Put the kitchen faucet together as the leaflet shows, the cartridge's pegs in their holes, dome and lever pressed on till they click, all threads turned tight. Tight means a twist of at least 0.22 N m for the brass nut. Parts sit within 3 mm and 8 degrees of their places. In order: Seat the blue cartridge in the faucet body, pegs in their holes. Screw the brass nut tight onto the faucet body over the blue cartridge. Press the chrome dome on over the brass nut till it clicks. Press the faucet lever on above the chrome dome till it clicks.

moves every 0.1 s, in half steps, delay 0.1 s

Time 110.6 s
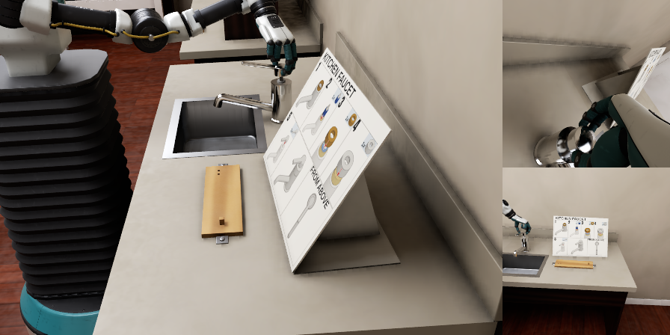C530 R511614576496600498553501415031t515523624i524569625m505569625r490543556l478541551e423587589

hold
hold
R497512503t503541483i497479493m500478491
R496524504t504543481i497477492m500477490
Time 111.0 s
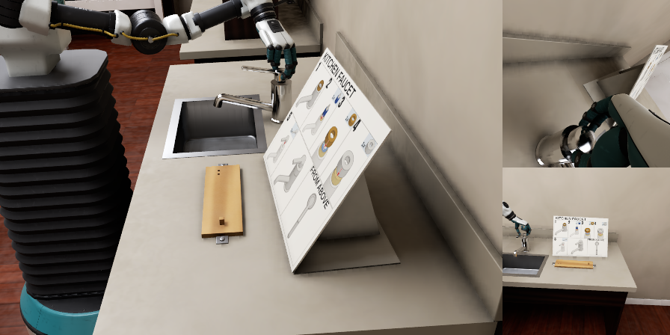C530 R511616576496600498553501415031t515523624i523569625m505569625r490543556l478541551e423588589

R494534505t504544480
R494542505t505544480
R495542507
hold
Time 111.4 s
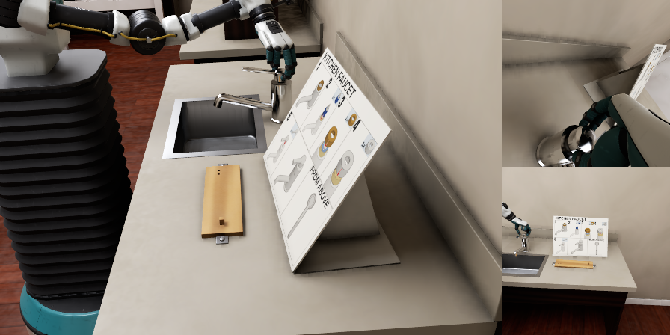C530 R511616576498600498553499415031t514524624i523569625m506569625r490543556l478541551e422588589

hold
R496528504503498506500
R497514503
R497504503
R497494503
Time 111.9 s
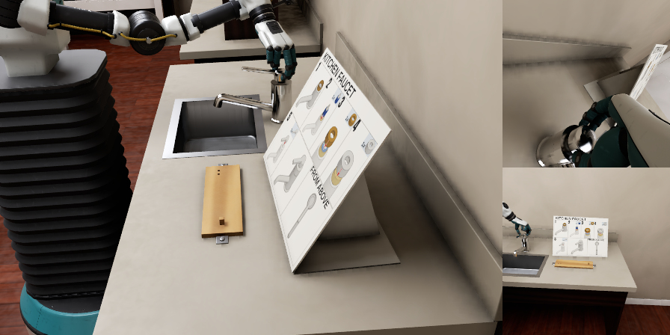C530 R511616576497600498553500415031t514523624i523569625m506569625r490543556l478541551e423588589

R497490503
R497486503
hold
hold
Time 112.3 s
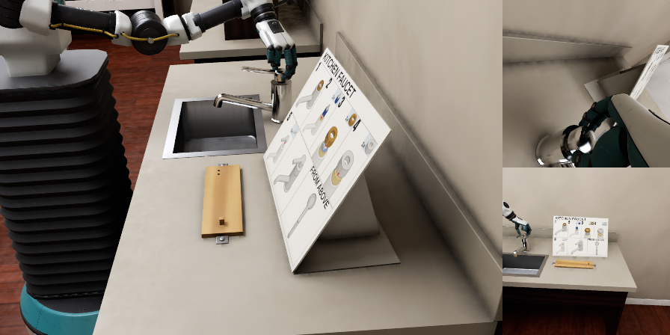C530 R511616576496600499554501416031t515523624i523569625m506569625r490543556l478541551e423588589

R497490503
R497496503t504535487i498483495m500482493
Rt501513497i499494499m500494498
Rt500499500i500501500m500501500
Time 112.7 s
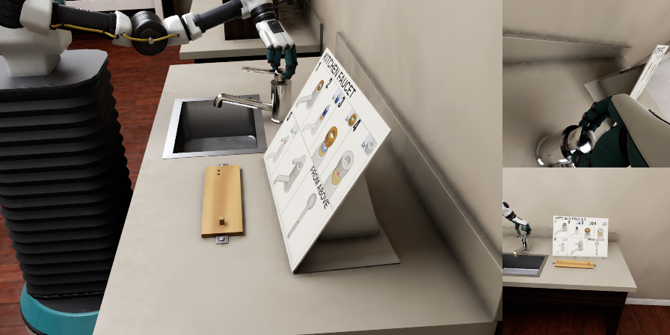C530 R511616576496600498554501416031t515523624i524569625m506569625r490543556l478541551e422588589

Rt500497500i500503500m500503500
Rt500495500i500505500m500504500
R497498503t500489499i500512500m500511499r500498504l500500503
Rt500492500i500509500m500511500l500499503
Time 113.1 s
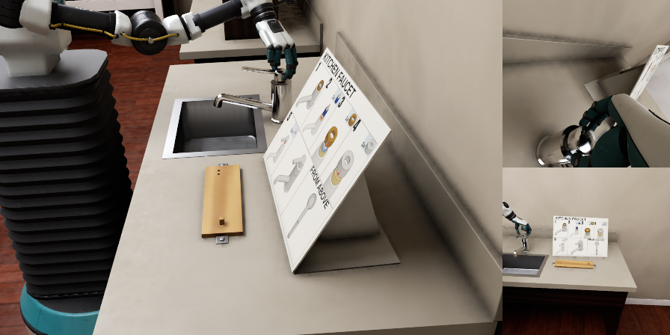C530 R511616576496600499554501416040t515518624i524574625m506574625r490543556l478541551e423588589

Rt500496500i500503500m500505500r500498507l501498506
R497494500t500501500m500499500r500500504
R496474501r500500504l500500503
R494446500t500502500l500500502
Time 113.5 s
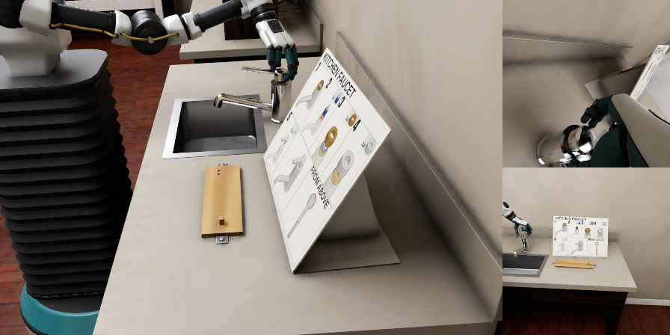C530 R511616576496600499554501416052t515513624i524580625m506580625r490541563l479539557e423588589

R479418495r500500502
R460404488500500497500t500494500i500507500m500506500
R433410477502500496500t500490500i500510500m500510500r500499501l500500501
R419430471502500496500r500499501
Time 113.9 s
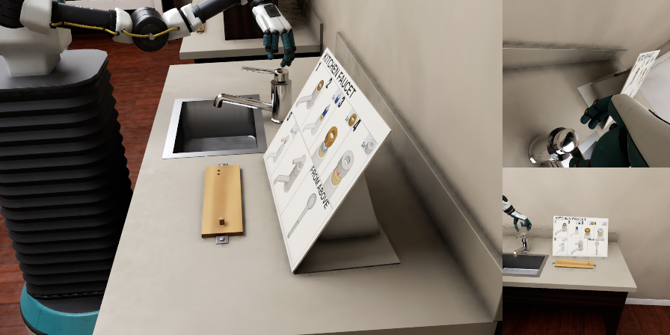C530 R507601575497600499554501416057t515511624i524583625m506583625r490541565l479539559e422588590

R423452472502500496500
R443466479
R469482490
hold
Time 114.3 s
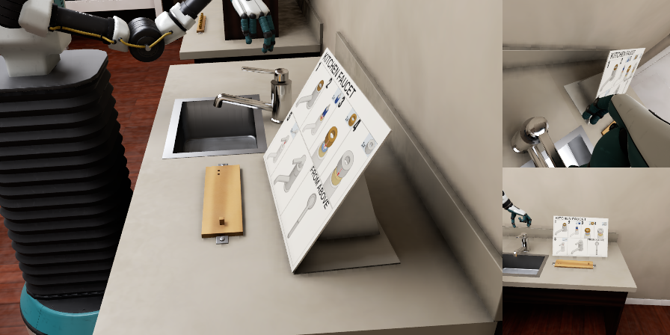C530 R495592570500600501554501416070t515504624i524589625m506589625r490540566l478540559e419594590

hold
hold
hold
R496496501
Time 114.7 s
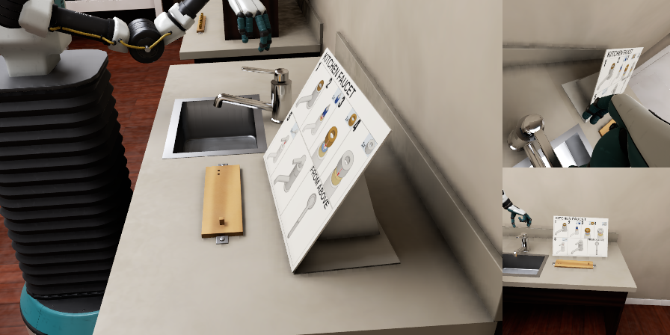C530 R494592569499600500554501416070t515504624i524589625m506589625r490540566l478540559e419594590

hold
hold
hold
hold
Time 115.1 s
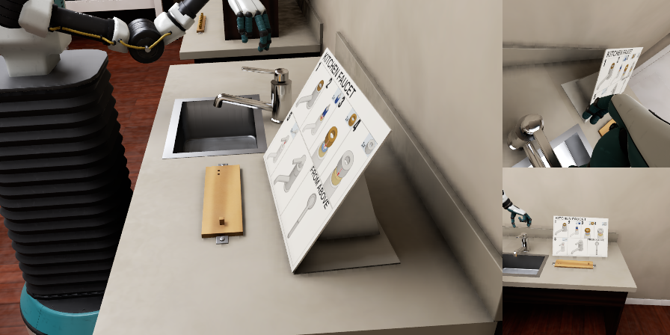C530 R494592569499600500554501416070t515504624i524589625m506589625r490540566l478540559e419594590

hold
hold
hold
hold
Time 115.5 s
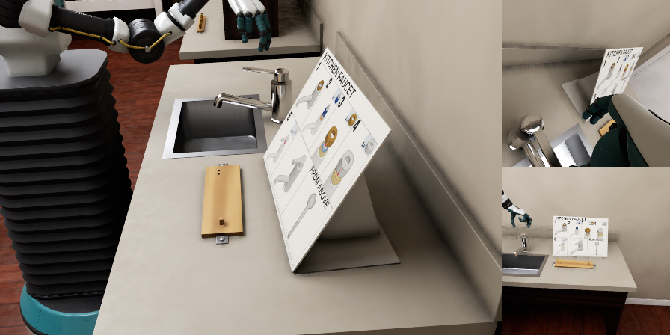C530 R494592569499600500554501416070t515504624i524589625m506589625r490540566l478540559e419594590

hold
hold
hold
hold
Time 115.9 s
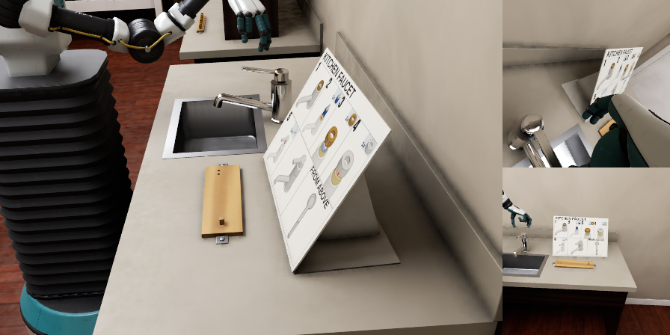C530 R494592569499600500554501416070t515504624i524589625m506589625r490540566l478540559e419594590

done
